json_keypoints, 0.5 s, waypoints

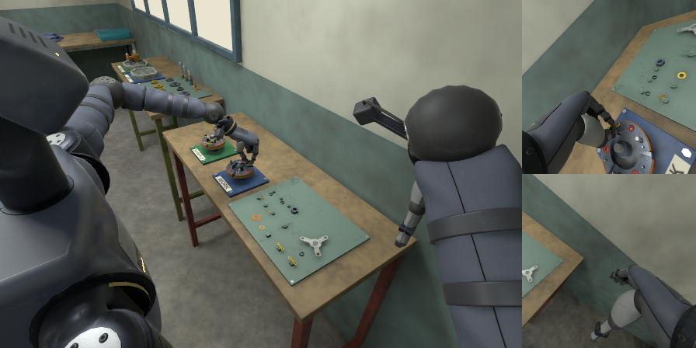R 506 -274 356, 0 0 -100, 100 0 0, 96, tips 15 -12 123, 21 106 124, 4 106 125, -13 107 122, -28 104 102. L 586 365 82, 6 -4 -100, -88 47 -7, 0, tips 15 -36 124, 16 -54 126, 7 -45 65, -10 -43 57, -21 -41 52. Base. Camera 131 -389 672, 45 67 -60, 83 -56 0
{"right": {"points": [506.2, -274.2, 476.0, 447.8, -274.6, 356.2, 563.8, -274.2, 355.7], "thumb": [14.9, -12.0, 123.1], "index": [21.1, 105.6, 124.2], "middle": [3.9, 106.3, 125.3], "ring": [-12.5, 106.7, 121.6], "little": [-28.1, 104.4, 102.2]}, "left": {"points": [578.9, 370.1, 201.2, 577.6, 370.2, 80.8, 595.2, 360.8, 82.2], "thumb": [14.8, -35.9, 124.0], "index": [16.3, -53.5, 125.5], "middle": [6.6, -44.7, 64.5], "ring": [-9.9, -42.8, 57.0], "little": [-21.5, -41.1, 52.2]}, "base": [0.0, 0.0, 0.000]}

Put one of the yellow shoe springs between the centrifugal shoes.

{"right": {"points": [505.9, -274.9, 476.0, 447.4, -275.3, 356.2, 563.4, -274.9, 355.8]}, "left": {"points": [577.8, 368.0, 194.6, 577.1, 368.9, 74.2, 594.6, 359.3, 75.7], "thumb": [15.9, -42.8, 122.1], "index": [17.4, -46.2, 122.7], "middle": [6.6, -44.3, 64.6], "ring": [-10.0, -43.0, 56.8], "little": [-21.0, -41.1, 52.2]}}
